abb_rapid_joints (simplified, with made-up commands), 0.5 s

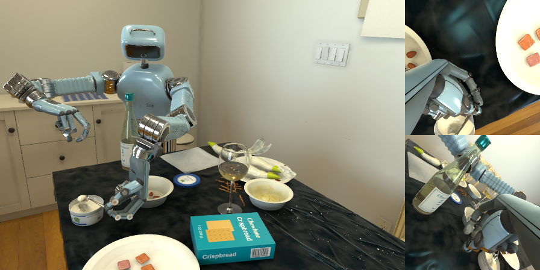R joints 87 57 -50 77 129 -72 -67, 603 -32 156, 11 13 -99, -16 98 11, 17, tips 16 72 126, 26 105 128, 7 106 127, -10 63 72, -21 60 63. L joints 82 38 -11 38 53 -84 145, 813 238 59, 78 -58 -25, 22 -13 97, 0, tips 15 -76 126, 24 -88 126, 5 -89 126, -10 -64 57, -22 -63 51. Torso joints 215. Camera 1392 629 513, -91 -24 -33, -27 96 4
T_ROB_R: MoveAbsJ [87.3,56.5,-50.5,76.7,128.7,-72.3,-66.7], v10, fine, tool0;
T_ROB_R: g_MoveTo 16.7;
T_ROB_R: Set_thumb [16.0,72.1,126.5];
T_ROB_R: Set_index [25.9,104.9,127.8];
T_ROB_R: Set_middle [6.8,105.7,126.8];
T_ROB_R: Set_ring [-9.8,63.0,71.7];
T_ROB_R: Set_little [-20.5,60.5,62.6];
T_ROB_L: MoveAbsJ [82.2,37.6,-11.5,37.6,53.4,-84.1,144.9], v10, fine, tool0;
T_ROB_L: g_MoveTo 0.0;
T_ROB_L: Set_thumb [15.3,-75.7,125.7];
T_ROB_L: Set_index [24.3,-87.8,126.3];
T_ROB_L: Set_middle [5.1,-89.3,126.0];
T_ROB_L: Set_ring [-9.5,-64.3,57.4];
T_ROB_L: Set_little [-22.1,-62.7,50.9];
Set_torso [215.3];

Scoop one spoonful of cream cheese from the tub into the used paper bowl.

T_ROB_R: g_MoveTo 17.1;
T_ROB_R: Set_thumb [16.1,72.0,126.5];
T_ROB_R: Set_index [25.9,104.8,127.8];
T_ROB_R: Set_middle [6.8,105.8,126.7];
T_ROB_R: Set_ring [-9.5,62.8,70.9];
T_ROB_R: Set_little [-19.6,60.4,62.3];
T_ROB_L: MoveAbsJ [86.5,37.3,-9.2,26.6,56.2,-83.6,139.8], v100, fine, tool0;
T_ROB_L: Set_thumb [17.4,-87.2,120.3];
T_ROB_L: Set_index [21.9,-79.6,122.7];
T_ROB_L: Set_middle [5.4,-81.6,122.4];
T_ROB_L: Set_ring [-9.9,-64.3,57.5];
T_ROB_L: Set_little [-20.9,-61.8,51.2];
